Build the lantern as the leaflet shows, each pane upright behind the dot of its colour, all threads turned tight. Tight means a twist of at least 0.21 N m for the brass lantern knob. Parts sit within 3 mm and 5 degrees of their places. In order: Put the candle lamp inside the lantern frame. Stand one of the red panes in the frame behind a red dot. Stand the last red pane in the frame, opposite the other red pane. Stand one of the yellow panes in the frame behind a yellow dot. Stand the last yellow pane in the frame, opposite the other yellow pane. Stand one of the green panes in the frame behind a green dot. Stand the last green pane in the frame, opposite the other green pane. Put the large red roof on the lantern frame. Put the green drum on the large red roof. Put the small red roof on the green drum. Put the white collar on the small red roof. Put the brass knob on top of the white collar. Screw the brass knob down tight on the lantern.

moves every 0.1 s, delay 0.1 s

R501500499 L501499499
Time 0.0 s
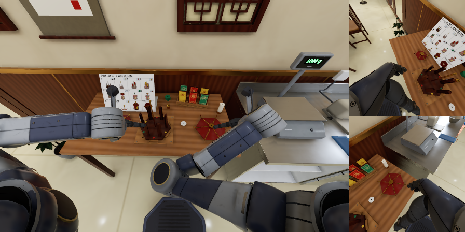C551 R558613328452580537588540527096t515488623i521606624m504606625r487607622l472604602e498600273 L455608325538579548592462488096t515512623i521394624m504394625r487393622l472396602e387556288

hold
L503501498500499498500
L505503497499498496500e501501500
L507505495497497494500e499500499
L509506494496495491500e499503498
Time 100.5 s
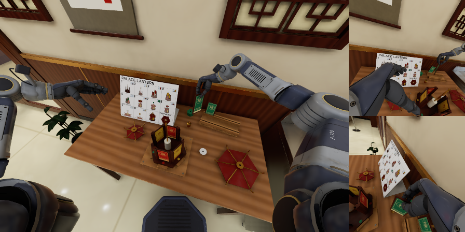C551 R533611381474592472440507580001t515538624i523554625m506553625r490542556l478541551e594562305 L421587346578562488485500401096t515512623i521394624m504394625r487393622l472396602e381590257

R463490489499482502500e471498516
R464491486499482501500
R464490484499482501500
R465491482499482501500
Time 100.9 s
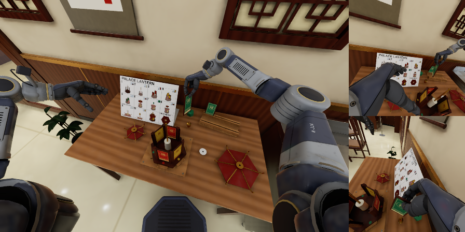C551 R516607376481591464420507560001t515538624i523554625m506553625r490542556l478541551e583561312 L421587346578562488485500401096t515512623i521394624m504394625r487393622l472396602e381591257

R467492479498482501500
R468492477498482501500e471495509
R469493475499483501500
R470494474499483502500
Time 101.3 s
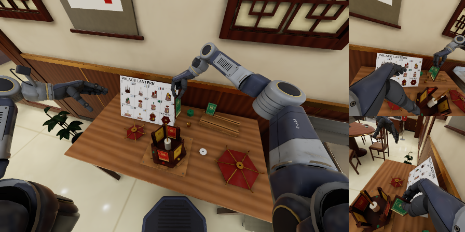C551 R502603367490590458407507536001t515538624i523554625m506553625r490542556l478541551e571560316 L421587346578562488485500401096t515512623i521394624m504394625r487393622l472396602e381590257

R472495472498482502500
R473496471498482501500
R473496469499482501500
R474498468499482501500
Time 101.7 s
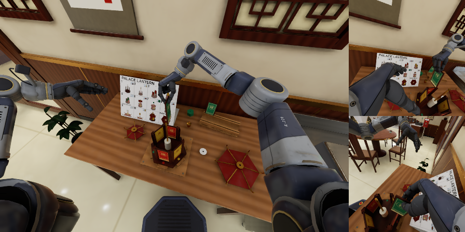C551 R489601355501589455401505510001t515538624i523554625m506553625r490542556l478541551e561560317 L421587346578562488485500401096t515512623i521394624m504394625r487393622l472396602e381590257

R474499467498482501500e474498500
R474501466498484501500t500510496i499496499m499493496r500501500
R475505465499486501500
R480509470499489501500
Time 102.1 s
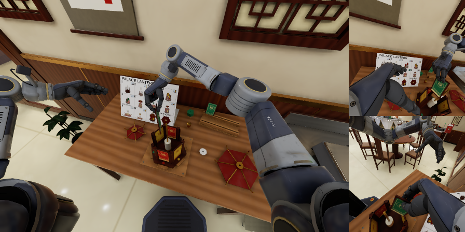C551 R478602341511588454401504484001t515538624i523554625m506553625r490542556l478541551e552562318 L421588346578562488485500401096t515512623i521394624m504394625r487393622l472396602e382591257

R488510480500494501500
R495509489500498501500
R499506495
hold
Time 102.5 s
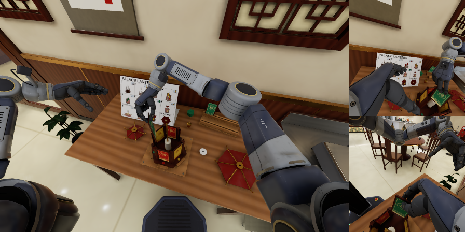C551 R473606333514588455403503476001t515538623i523554625m505552624r490543556l478541551e550565318 L421588346578562488485500401096t515512623i521394624m504394625r487393622l472396602e382591257

hold
hold
R501499498500499500500
hold
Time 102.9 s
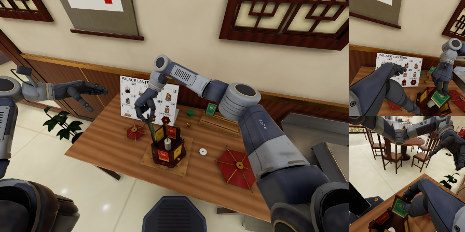C551 R472607333514588455403503476001t515538623i523554625m505552624r490543556l478541551e549565318 L421588346578562488485500401096t515512623i521394624m504394625r487393622l472396602e382591257

hold
Rt499510497m500494497
hold
hold
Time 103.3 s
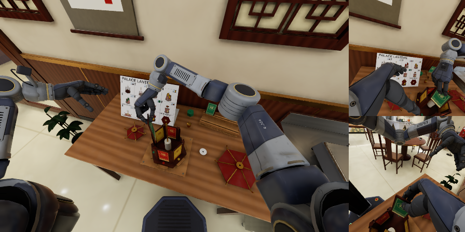C551 R472607333514588455403503475001t515538623i523554625m505553624r490543556l478541551e549565317 L421588346578562488485500401096t515512623i521394624m504394625r487393622l472396602e382591257

hold
hold
R502500498
R503500498
hold
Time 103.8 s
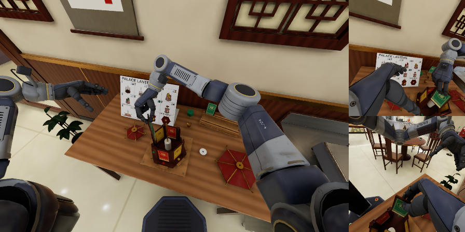C551 R473607333514588455403503475001t515538624i523554625m506553624r490543556l478541551e550565318 L421588346578562488485500401096t515512623i521394624m504394625r487393622l472396602e382591257

hold
hold
R500500498499499502500
R500501497497497506500
R500502496496496507500
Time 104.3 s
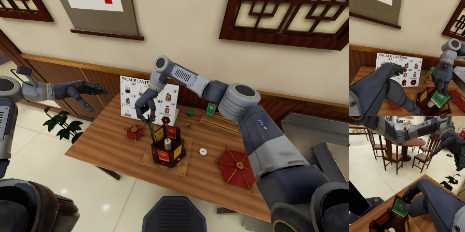C551 R472607333512588453404498473001t515538624i523554625m506553624r490543556l478541551e550566317 L421588346578562488485500401096t515512623i521394624m504394625r487393622l472396602e382591257

R501502497
R501502498
R501503499
R501504498
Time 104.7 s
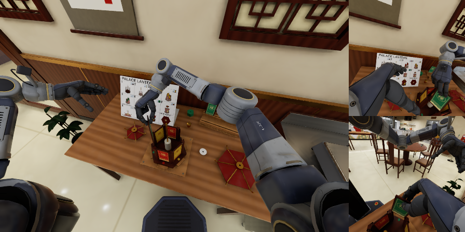C551 R472608332510587452404495471001t515538624i523554625m506553624r490543556l478541551e549568317 L421588346578562488485500401096t515512623i521394624m504394625r487393622l472396602e382591257

R501504499
R501503500
R501502500501500501500
R501501500
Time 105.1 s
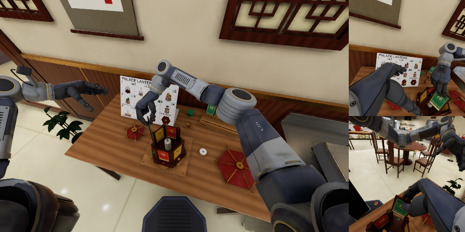C551 R472610333510587452404495471001t515538624i523554625m506553624r490543556l478541551e549569317 L421588346578562488485500401096t515512623i521394624m504394625r487393622l472396602e382591257

R501500499502500501500
R501500497
R502502496503500500500
R502503495503500501500e508497500
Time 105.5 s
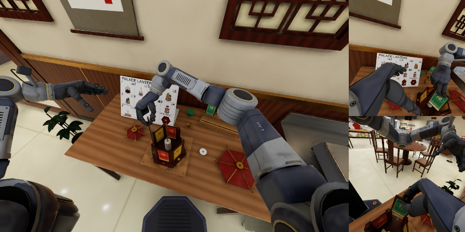C551 R472611332509589455405495471001t515538624i523554625m506553625r490543556l478541551e550569317 L421588346578562488485500401096t515512623i521394624m504394625r487393622l472396602e382591257

R503503494503500501500e509499500
R503503494503500501500e507503500
R502503494503500501500e506502500
R502503495503500501500
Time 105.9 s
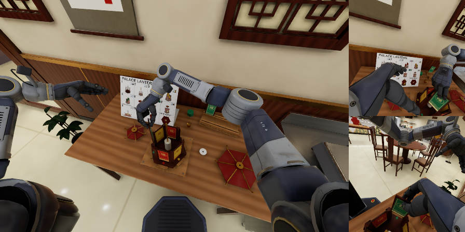C551 R472613331508591459405495470001t515538624i523554625m506553625r490543556l478541551e555569317 L421588346578562488485500401096t515512623i521394624m504394625r487393622l472396602e382591257

R502502496
R501501497501500500500
hold
hold
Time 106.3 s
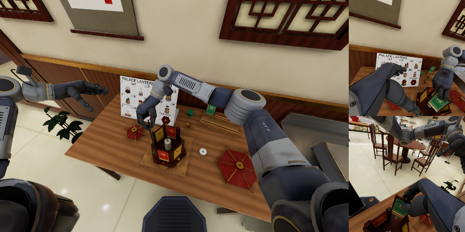C551 R472614330508592461405495470001t515538624i523554625m506553625r490543556l478541551e556570317 L421588346578562488485500401096t515512623i521394624m504394625r487393622l472396602e382591257

R503506494503500501500
R505515491506500502500
R505524492505500502500
R503531495
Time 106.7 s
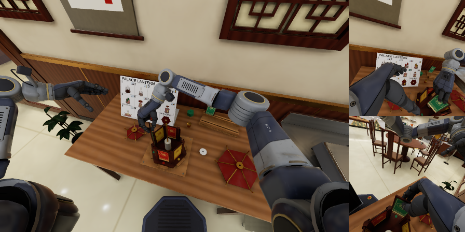C551 R473620328506594466405495470001t515538624i523554625m506553625r490543556l478541551e560573316 L421588347578562488485500401096t515512623i521394624m504394625r487393622l472396602e382591257

R501536497501500500500e498517496
R500537498e495514497
R501536499
R501534499
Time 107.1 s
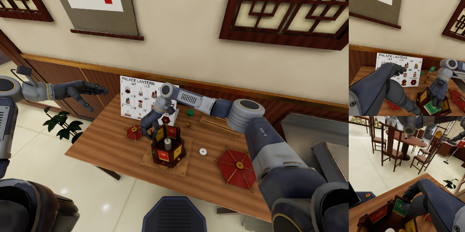C551 R474636327506594467405496470001t514538624i523554625m506553625r490543556l478541551e559580315 L421588347578562488485500401096t515512623i521394624m504394625r487393622l472396602e382591257

R502527499
R502519498
R501510498
hold
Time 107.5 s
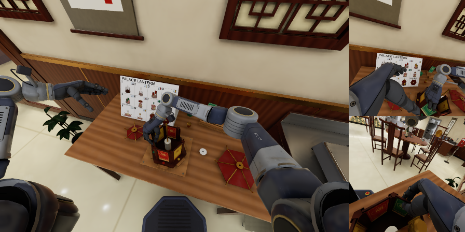C551 R474645327506594467405495470001t514538624i523554625m506553625r490543556l478541551e557585313 L421588346578562488485500401096t515512623i521394624m504394625r487393622l472396602e382591257

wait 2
Rt499505498i500497499m500497499
Rt501500500i500499500m500499500
Rt500499500i500502500m500501500
Rt500498500i500503500m500503500
Rt500497500i500504500m500504500
Rt500494500i500507500m500508500r500499502l500499501
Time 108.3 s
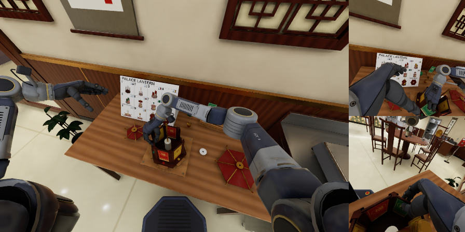C551 R474645327506594467405496470005t514535624i523556625m506555625r490543556l478541551e557585313 L421588346578562488485500401096t515512623i521394624m504394625r487393622l472396602e382591257

Rt501496500r500499504l500499504
Rm500505500l500499503
Rr500499506l501498503
Rr500499505l501498503
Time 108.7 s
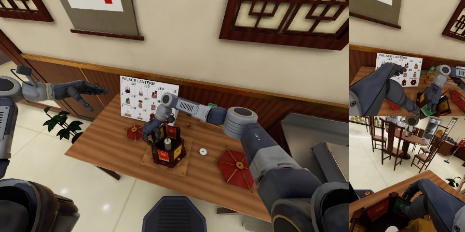C551 R474645327506594467405495470016t515531624i523563625m506563625r490542560l478540555e557585313 L421588347578562488485500401096t515512623i521394624m504394625r487393622l472396602e382591257

R501494499m501501500r500499505l501499503
R501483499r500500502e502490503
R503474502500501500500r500500501l500500502e505486504
R506472507500503500500e507486504
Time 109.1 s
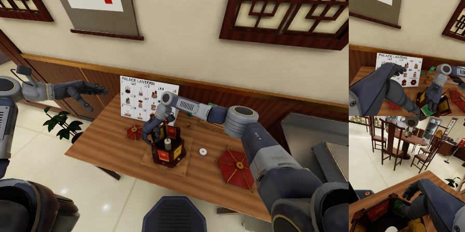C551 R474641327506594467405496470017t515531624i523563625m507564625r490540565l479539558e559582314 L421588346578562488485500401096t515512623i521394624m504394625r487393622l472396602e382591257

R511474515500507500500e511488503
R517479523500512500500e516490501
R520485527500516500500e520493499
R520490527500518500500e520495498
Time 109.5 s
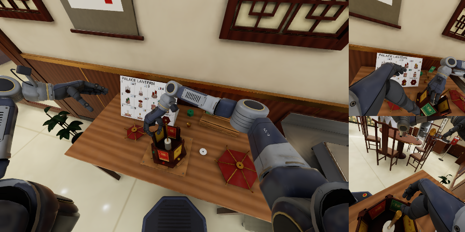C551 R479631336501594466401496484017t515531624i523563625m507564625r490540566l478538559e566578314 L421588347578562488485500401096t515512623i521394624m504394625r487393622l472396602e382591257

R519492525500518499500
R519493524500518499500
R519494524500518500500
R520495524500518500500
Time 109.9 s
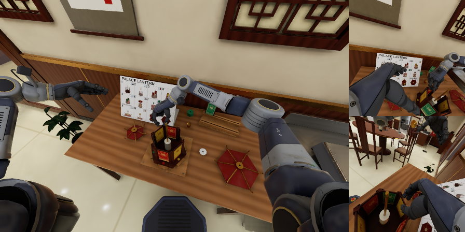C551 R486627347493594467401497511017t515531624i523563625m507564625r490540566l478538559e575576313 L421588346578562488485500401096t515512623i521394624m504394625r487393622l472396602e382591257

R521496523500518499500e516496496
R522496522500518499500e516494496
R523497522500517500500e516494495
R523497522500517500500
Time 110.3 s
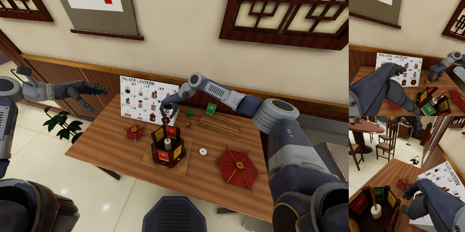C551 R495626358485594469407498538017t515531624i523563625m507564625r490540566l478538559e583574310 L421588346578562488485500401096t515512623i521394624m504394625r487393622l472396602e382591257

R523498521500518500500
R524498519500518499500
R525498519500518499500
R525498519501518500500
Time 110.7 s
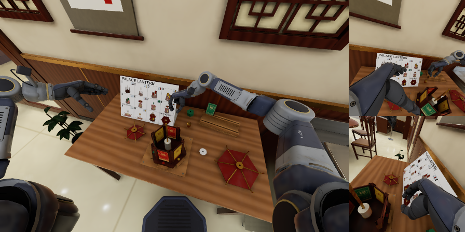C551 R505625368478594474421498561017t515531624i523563625m507564625r490540566l478538559e589572307 L421588346578562488485500401096t515512623i521394624m504394625r487393622l472396602e381591257

R526499518501518500500e513493494
R527500517500518499500e512491494
R527500516500517499500e511492494
R527500515500517499500e509491496
